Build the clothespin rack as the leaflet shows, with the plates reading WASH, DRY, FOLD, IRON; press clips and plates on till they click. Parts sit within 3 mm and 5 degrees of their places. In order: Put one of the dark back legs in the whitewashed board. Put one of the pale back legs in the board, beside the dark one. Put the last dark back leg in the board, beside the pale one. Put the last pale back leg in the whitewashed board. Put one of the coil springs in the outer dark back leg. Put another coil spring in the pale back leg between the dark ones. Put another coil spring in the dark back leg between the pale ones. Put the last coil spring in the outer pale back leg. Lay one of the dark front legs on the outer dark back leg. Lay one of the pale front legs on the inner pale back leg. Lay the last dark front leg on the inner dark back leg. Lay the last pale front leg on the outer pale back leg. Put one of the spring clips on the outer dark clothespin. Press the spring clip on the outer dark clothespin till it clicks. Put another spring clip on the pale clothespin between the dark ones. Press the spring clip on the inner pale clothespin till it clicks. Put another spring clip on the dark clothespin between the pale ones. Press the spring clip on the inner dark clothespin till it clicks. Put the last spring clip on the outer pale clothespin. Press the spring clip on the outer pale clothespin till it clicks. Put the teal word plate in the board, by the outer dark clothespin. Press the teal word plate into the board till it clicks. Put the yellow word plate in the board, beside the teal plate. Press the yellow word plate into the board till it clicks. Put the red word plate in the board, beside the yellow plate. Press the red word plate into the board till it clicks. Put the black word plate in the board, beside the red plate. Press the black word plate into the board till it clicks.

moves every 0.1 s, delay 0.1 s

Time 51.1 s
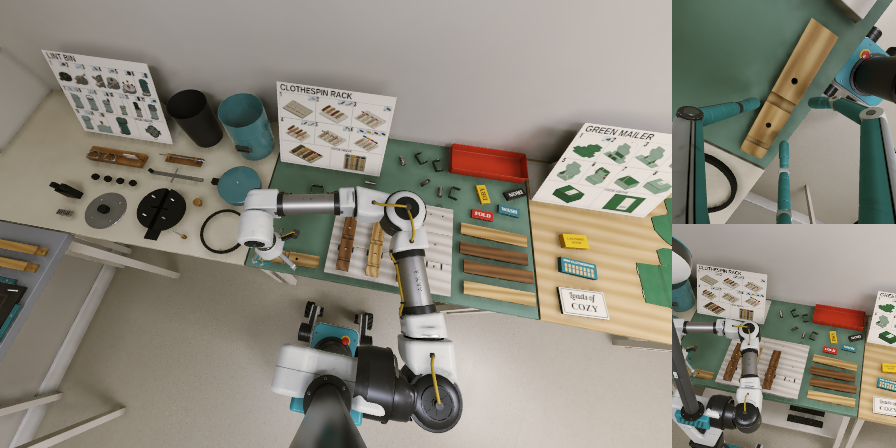C569 R452717301500600501485501401075t500456699i538522700m462522700e540644310

R501520499
hold
R499503499
hold
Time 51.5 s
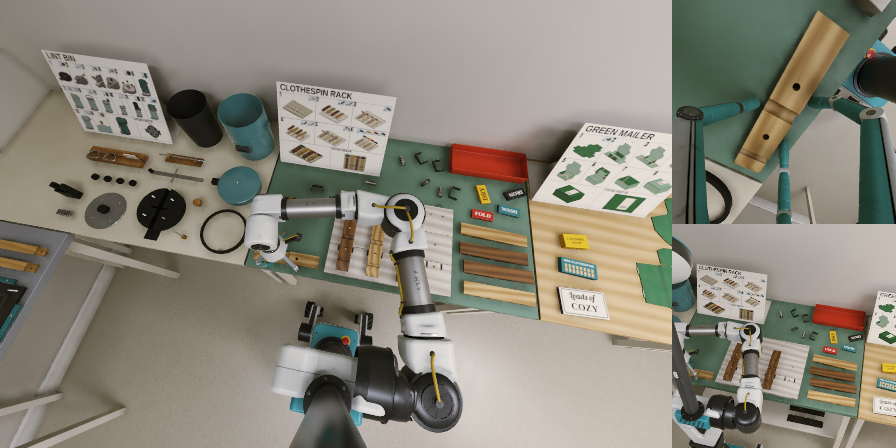C569 R452723301499600500485500401075t500456699i538522700m462522700e541648310

hold
hold
Rt500505500i496498500m504497500
hold
Rt500505500i496498500m504497500
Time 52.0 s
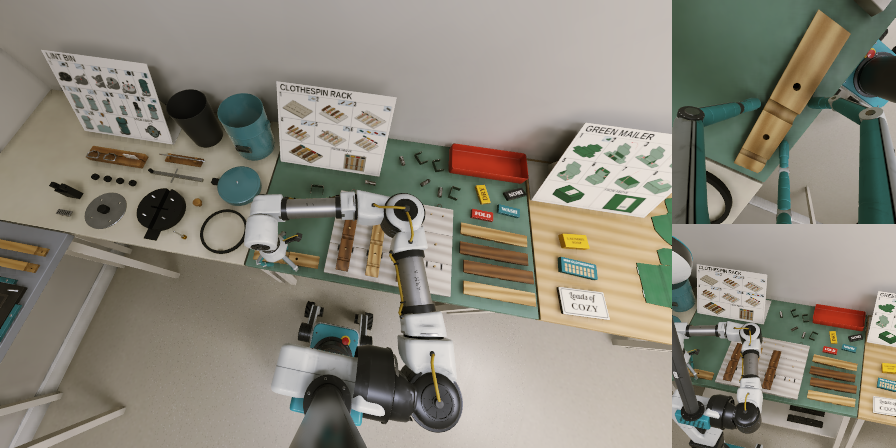C569 R452723302499600500485500401068t500460699i536520700m465520700e541648310

Rt500505500i496498500m505498500
Rt500505500i496497500m505498500
Rt500505500i496497500m505497500
Rt500499500i496497500m500499500
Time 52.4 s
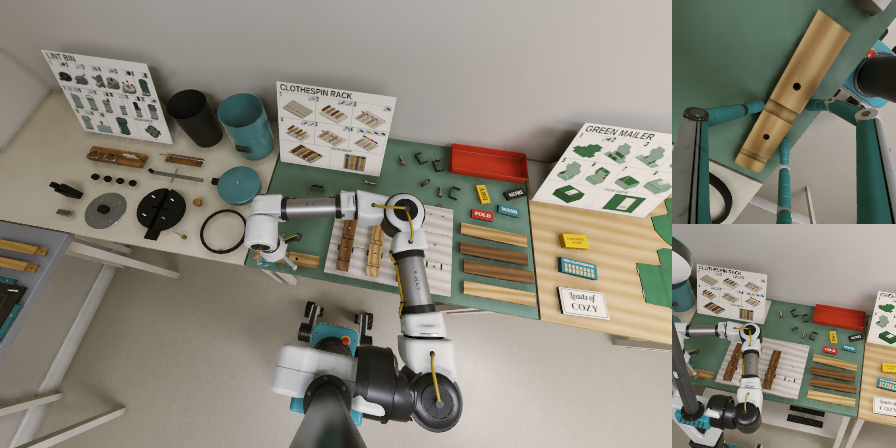C569 R452723302499600500485500401060t500464700i532519700m469519700e541648310

Rt500501500i499499500m501498500
Rt500506499i495496499m507495499
Rt500511498i489493497m512492497
Rt500512498i488492497m512492497
Rt500513497
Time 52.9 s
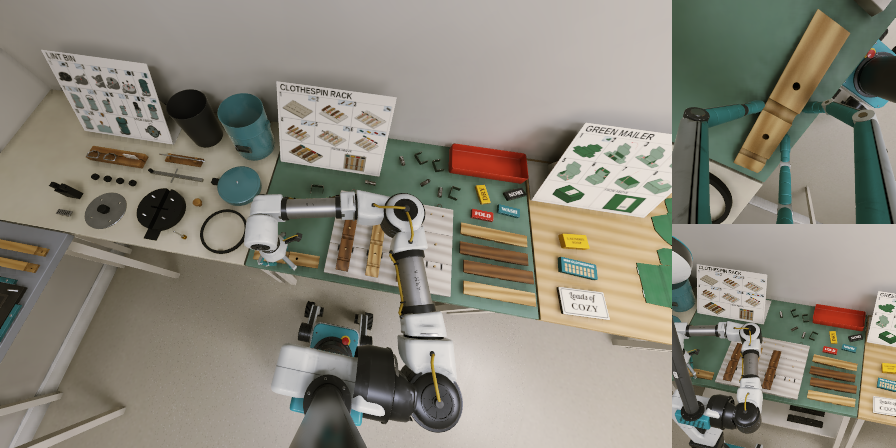C569 R452723302499600500485500401051t500464700i524517698m477517699e541648310

Rt500513498i496492499m504492499
Ri499491499m501491499
Rm501490499
hold
R500497499
R500483499i500490499m500490499
R503468499500499500500
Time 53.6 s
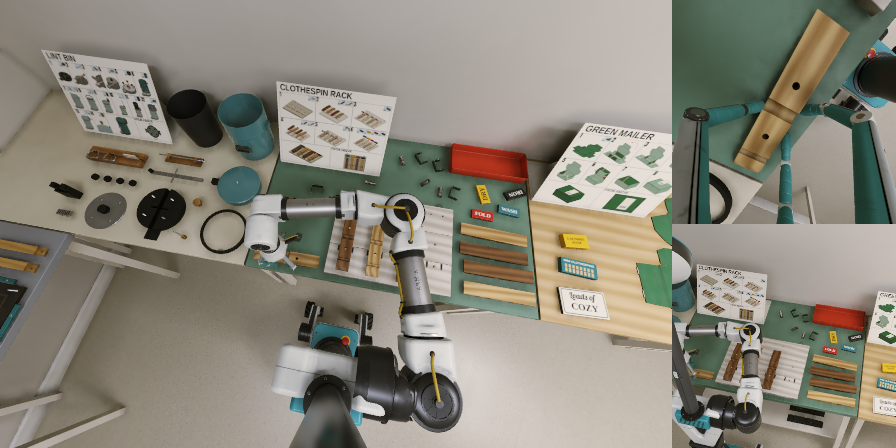C569 R452723301499600500485500401049t500463700i523516698m477516699e541648310

R519457500500494500500
R539456500500488500500
R562468500500481500500i494494498m507493498
R576481500500476500500
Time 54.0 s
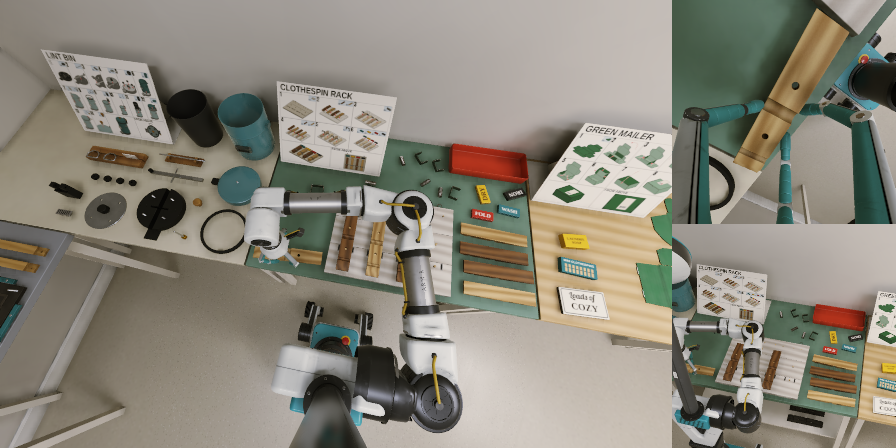C569 R457712302499600501490501400049t500463700i524516698m477516699e547642310

R585493500500473499500
R587497500500472499500
R588499499500472499500
R587499499499472499500
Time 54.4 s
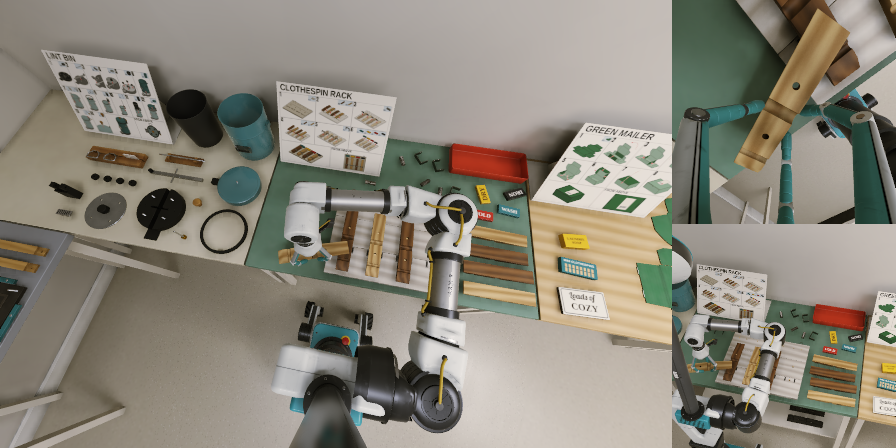C569 R486708302499600501522501402048t500464700i522517698m479517699e579643304

R587499499499472499500
R586499500500472499500
R587499500500472499500
R586499500500473499500e574509436
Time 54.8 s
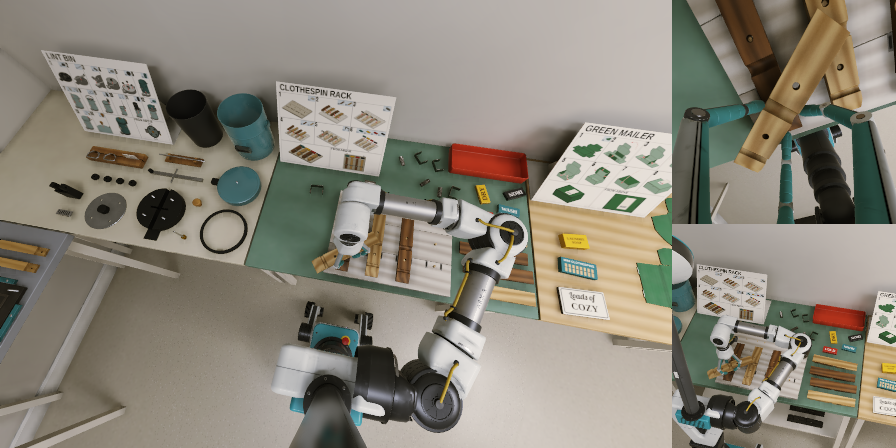C569 R514708302498600500551501414048t500464700i522517698m479517699e606647289

R587499500500473498500e569507430
R586499500500472498500
R586499500500472499500
R586499500500472499500
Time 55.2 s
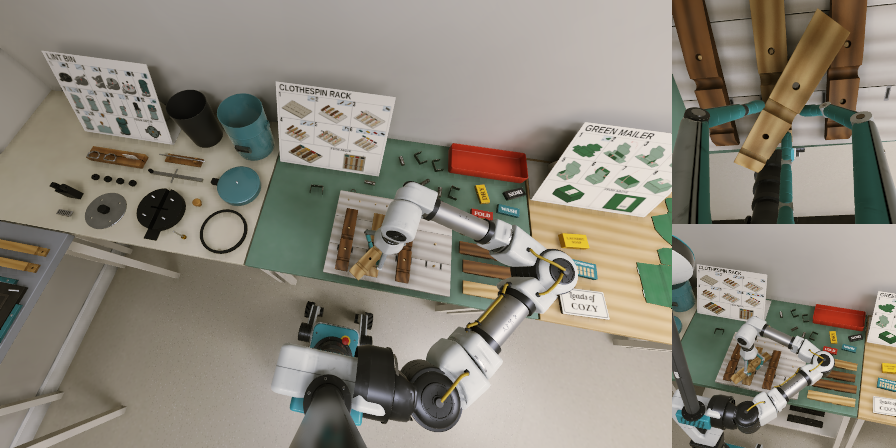C569 R542708302499600500575501433048t500464700i522517698m479517699e626650266

R587499500500472499500
R586499499500472499500
R582500500500473499500
R574504499500476499500
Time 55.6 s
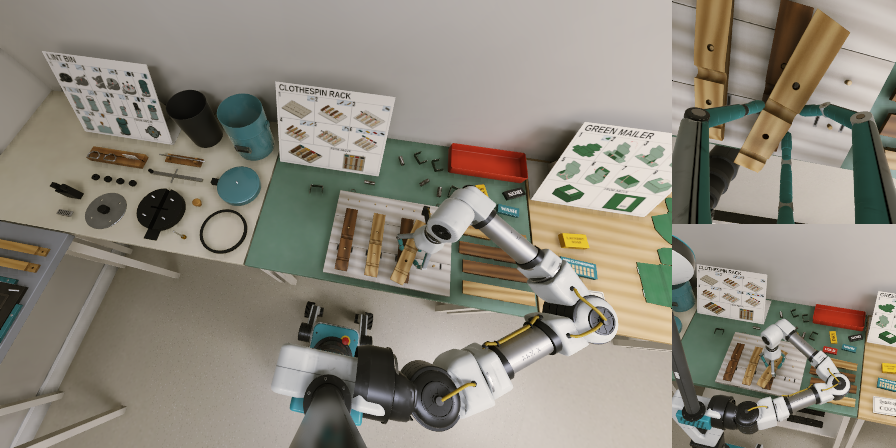C569 R567708303499600500590501456048t500464700i522517698m479517699e635652247

R554511500500482499500
R534517499500488499500
R516515500
hold
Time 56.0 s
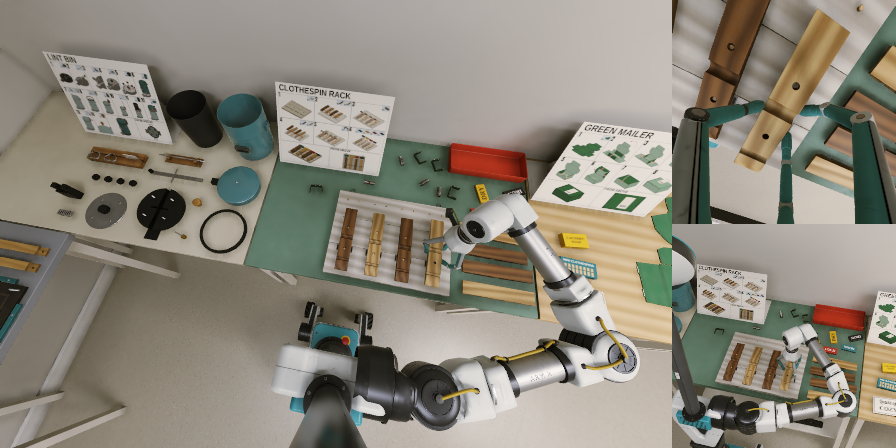C569 R587711303499600499597501477048t500464700i522517698m479517699e638654232

hold
hold
hold
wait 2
R497498500
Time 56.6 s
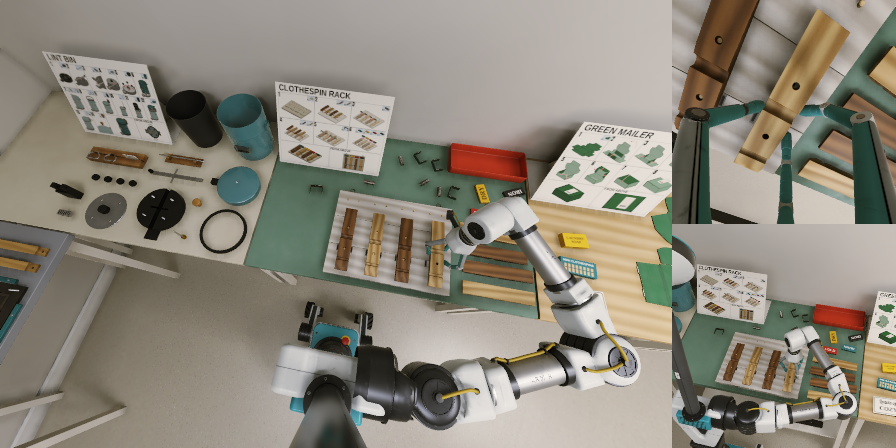C569 R589714303499600499598500479048t500464700i522517698m479517699e639654231

hold
hold
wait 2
R499500499
R499501498501500501500
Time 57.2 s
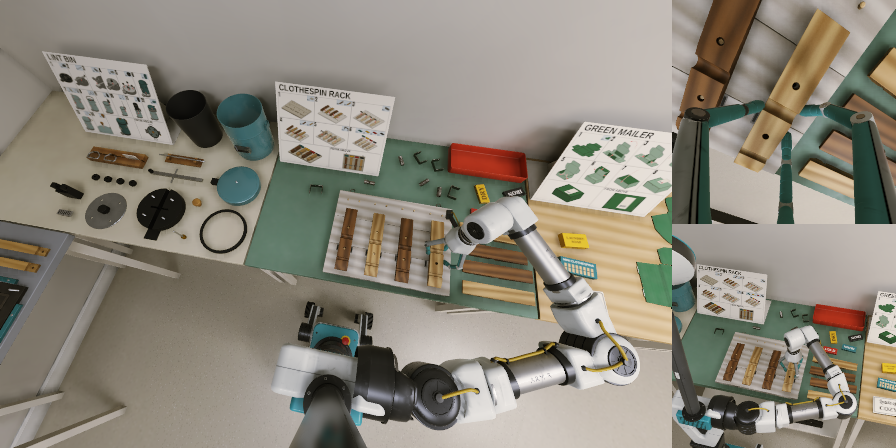C569 R588714303499600499598500479048t500464700i522517698m479517699e639654231

R498503497e501499493
R498504497e501498493
R498505498
R499505499
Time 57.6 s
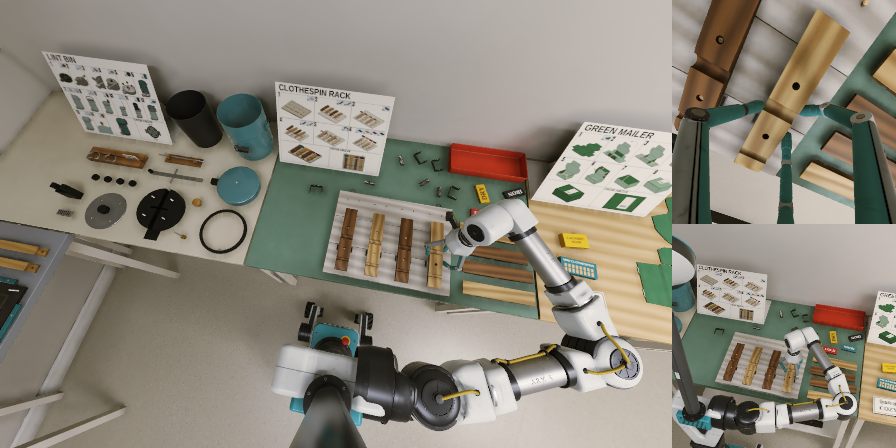C569 R588715302499600500598501479048t500464700i522517698m479517699e639654230

R499505499
R499505499
R499505499
R499504499
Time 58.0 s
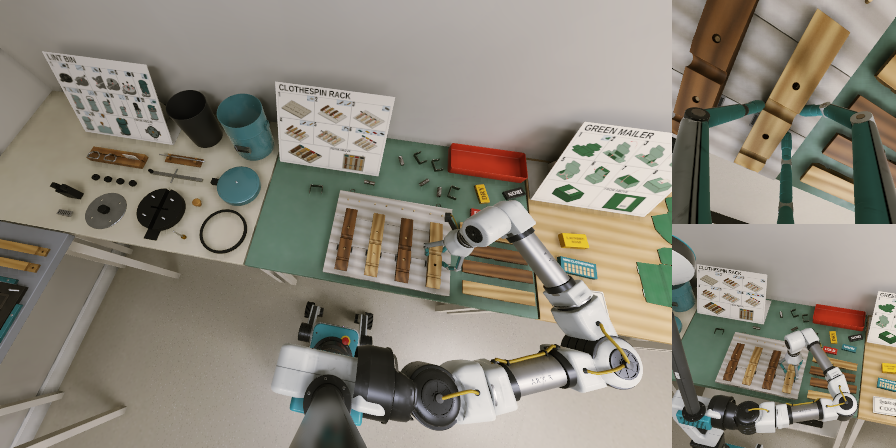C569 R588717302499600500598501479048t500464700i522517698m479517699e639654229

R499504499
R499504500
R499503499
R499502499
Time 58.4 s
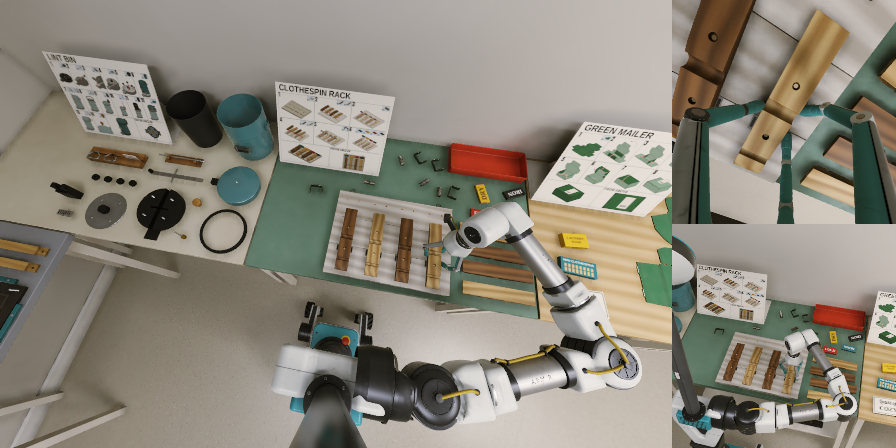C569 R588719302498600500598502479048t500464700i522517698m479517698e639654229

hold
R499499500
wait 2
R499499499
hold
Ri497492499m503491498
Rt500511498i497493499m503492499
Rt500505499i499497499m501497499
Rt500499500i500501500m500501500
Ri501501500m499501500
Rt500499500i502501500m498501500
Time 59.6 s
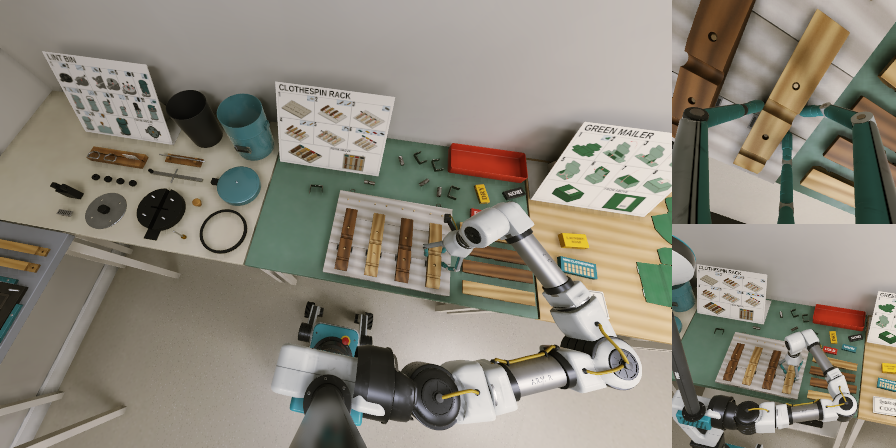C569 R588719302498600500598502479050t500462700i522518698m479518698e639654229

Rt500498500i503501500m497501500
Rt500496500i504501500m496501500
Rt500491500i512504501m487505501
Rt500491500i514505501m485505501
Rt500496500m487504501
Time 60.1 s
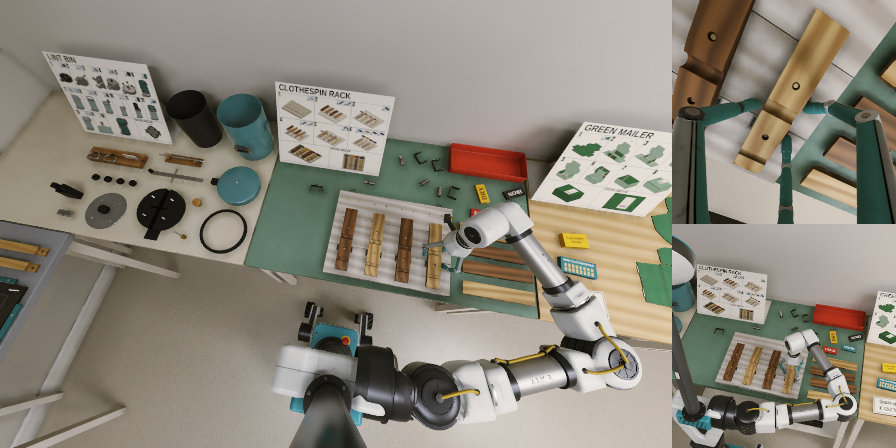C569 R588719302498600500598502479067t500455700i531521699m471521699e639654229

Ri506501501m490502501
Rm492501501
Rt500501500
Ri502500500m494501500
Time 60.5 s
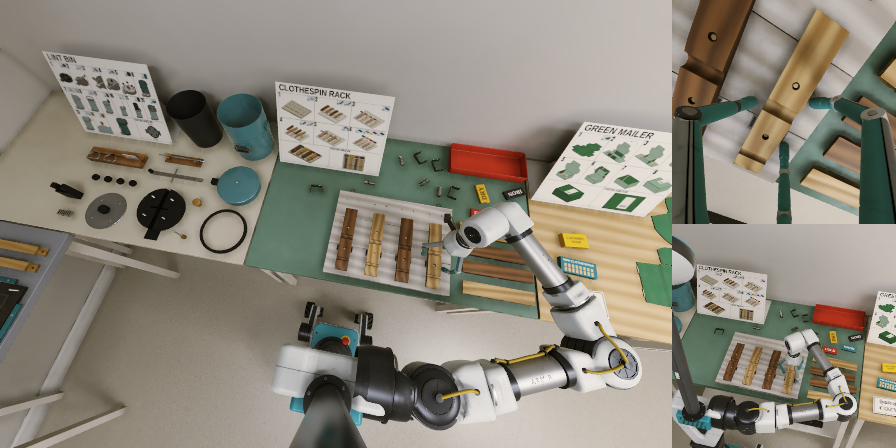C569 R588719302499600500598501479080t500453700i539523699m460523700e639654229

Ri502500500
hold
Ri503500500m499500500
hold
Rm501500501
R498496500
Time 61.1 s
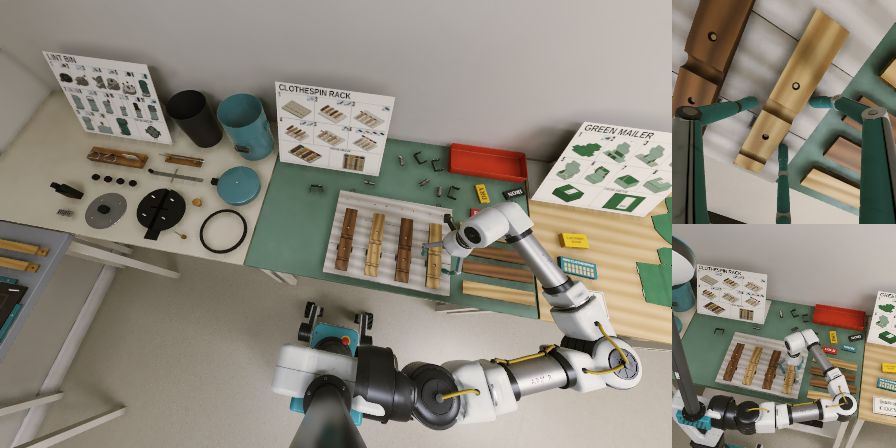C569 R588719302499600500598501479082t500453700i540523699m456524699e639654229

R498485500m502500501
R499470500i499500500m502500500
R499454499m502499499
R499443499
